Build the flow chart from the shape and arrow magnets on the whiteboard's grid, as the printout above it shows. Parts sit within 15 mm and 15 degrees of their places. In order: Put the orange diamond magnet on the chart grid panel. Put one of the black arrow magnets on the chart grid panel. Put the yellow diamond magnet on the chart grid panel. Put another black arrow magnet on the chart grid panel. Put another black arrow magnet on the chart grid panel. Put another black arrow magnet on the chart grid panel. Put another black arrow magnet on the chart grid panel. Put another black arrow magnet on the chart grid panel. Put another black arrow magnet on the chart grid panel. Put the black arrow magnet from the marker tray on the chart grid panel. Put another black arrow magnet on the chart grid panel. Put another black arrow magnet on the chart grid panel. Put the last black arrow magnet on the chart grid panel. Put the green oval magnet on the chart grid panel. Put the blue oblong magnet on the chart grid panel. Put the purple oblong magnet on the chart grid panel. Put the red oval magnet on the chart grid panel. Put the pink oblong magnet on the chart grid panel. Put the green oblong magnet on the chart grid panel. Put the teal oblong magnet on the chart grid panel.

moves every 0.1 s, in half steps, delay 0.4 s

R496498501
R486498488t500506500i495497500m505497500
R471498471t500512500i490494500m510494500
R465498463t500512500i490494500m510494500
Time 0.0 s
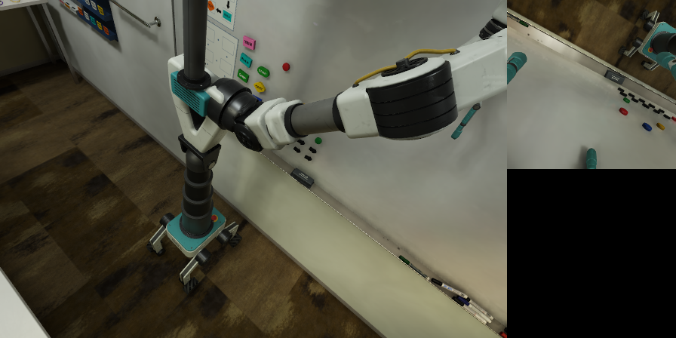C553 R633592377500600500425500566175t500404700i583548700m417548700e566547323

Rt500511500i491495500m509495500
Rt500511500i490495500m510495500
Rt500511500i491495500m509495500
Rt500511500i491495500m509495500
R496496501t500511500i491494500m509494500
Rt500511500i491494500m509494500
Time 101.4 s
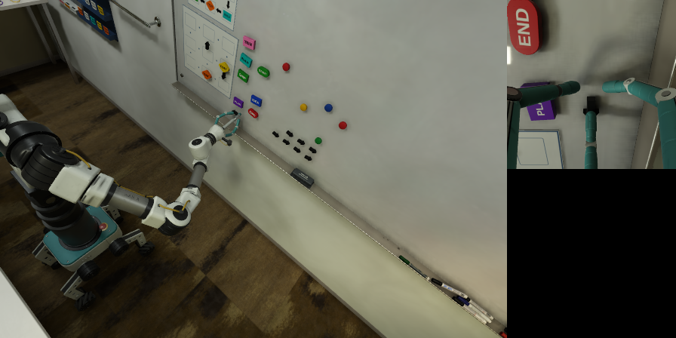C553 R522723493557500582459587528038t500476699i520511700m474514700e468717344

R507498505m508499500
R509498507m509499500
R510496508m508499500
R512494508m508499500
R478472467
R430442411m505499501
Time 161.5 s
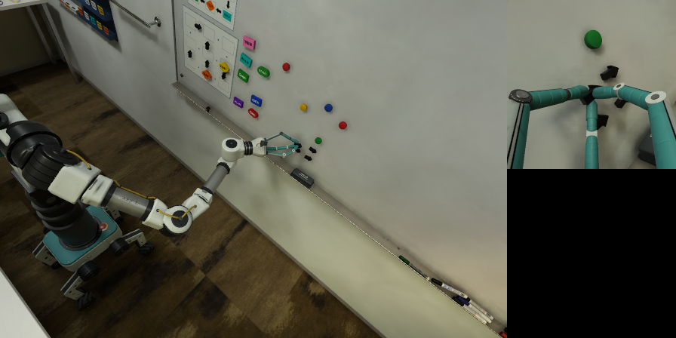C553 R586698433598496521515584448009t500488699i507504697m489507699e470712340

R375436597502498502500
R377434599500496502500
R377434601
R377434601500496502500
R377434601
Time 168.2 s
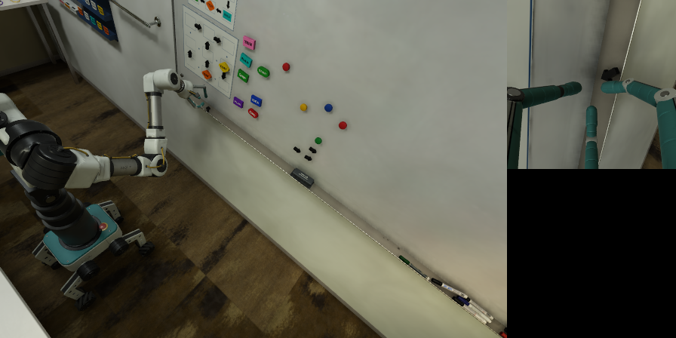C553 R475722515545571554431567471030t500479700i518510699m482511699e434732409

R497498492531546535500t500508497i491495497m509495497
R496500489540560546500t500501500i499500500m501499500
R496498487546572553500t500503499i497498499m503498499
R496500487548576557500t500497502i504502502m496502502e419520534
R496500487551578558500e415514537
R496502487551578558500t500497501e413510537
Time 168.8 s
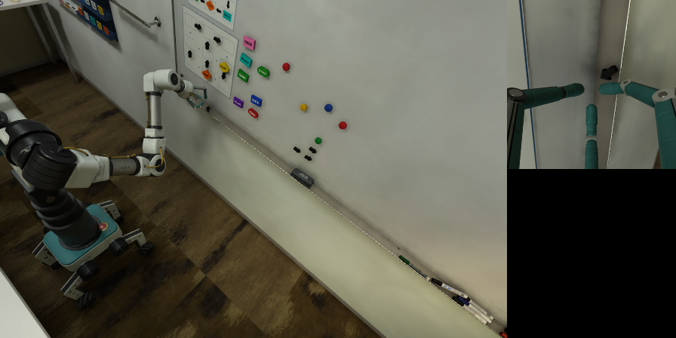C553 R475722515545571554423562484019t500484698i514508698m486508698e431733411

R496502487551578558500e437506525
R496500487548576557500e466504512
R496500487546572555500e482504503
R498500488543566549500e490504502
R496498490535556541500e494504499
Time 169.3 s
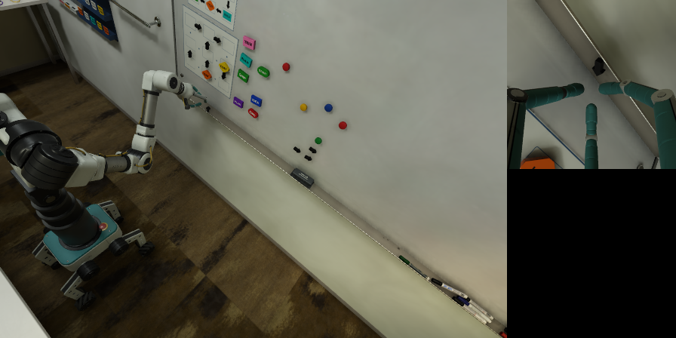C553 R475722512545571555413523543023t500482700i516509699m484509699e415737417

R497498492528542532500e494502501
R497498494516526520500
hold
hold
hold
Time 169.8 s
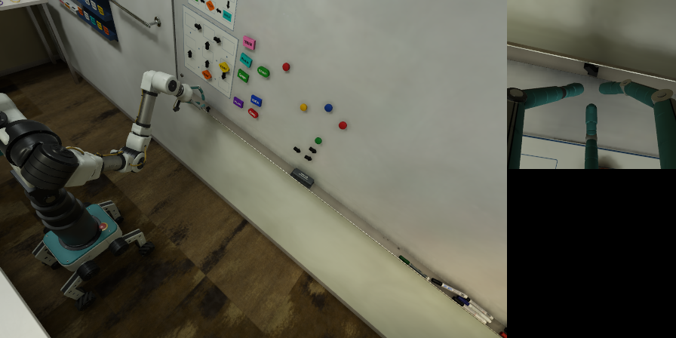C553 R475723510545571555444475579024t500482699i516509700m484509700e409738418

hold
R517510515481478509500
R538522530463456519500
R554530539452438527500
R553530537454436528500
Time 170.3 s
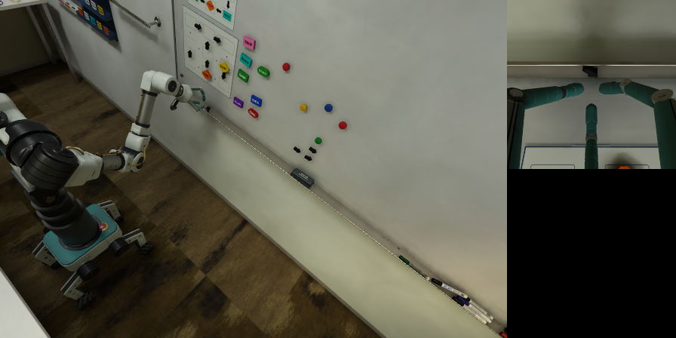C553 R475723509545571554456465583024t500482699i516509700m484509700e408738419

R533518525471454521500
R514506512486474511500
hold
hold
R496498501500500500500
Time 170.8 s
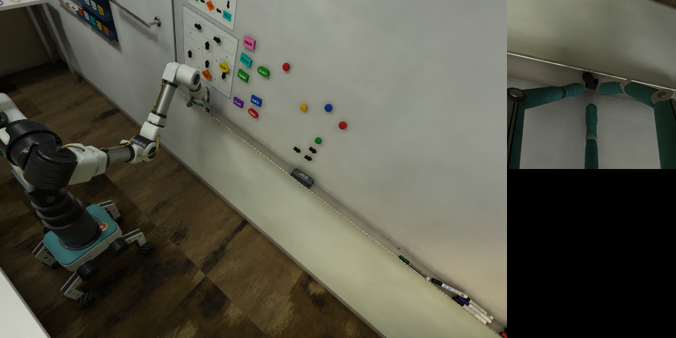C553 R481730515519588544435478573024t500482699i516509700m484509700e422725425

R498498500
hold
hold
R503514508500504500500
R509530515500506500500
R509542515
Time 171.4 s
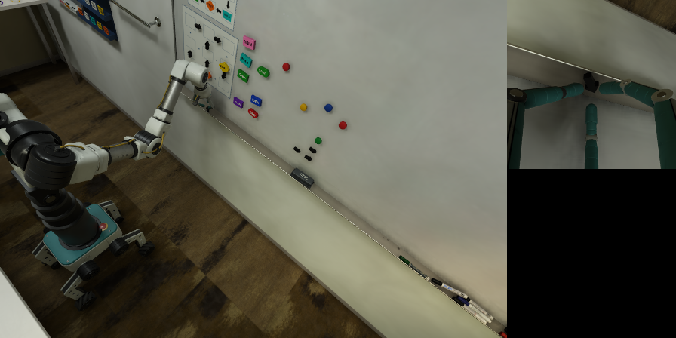C553 R482731516513590542431478569024t500482699i516509700m484509700e427719427

R506540509
R501528504
R498516500
hold
R496504499
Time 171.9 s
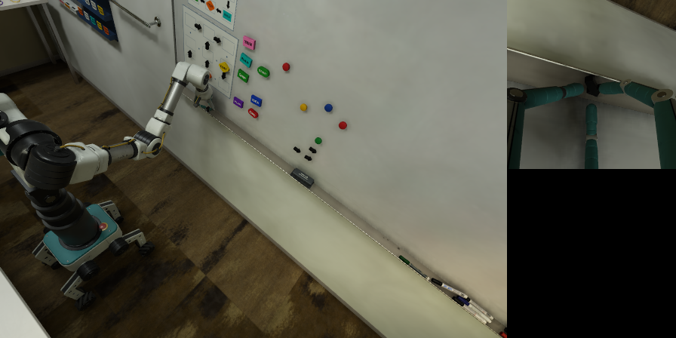C553 R483735518514590541433478570024t500482699i516509700m484509700e426719427

hold
Rt500505500i498497501m504498500
hold
Rt500505500i498497501m504497500
Rt500500499i501499500m505497500
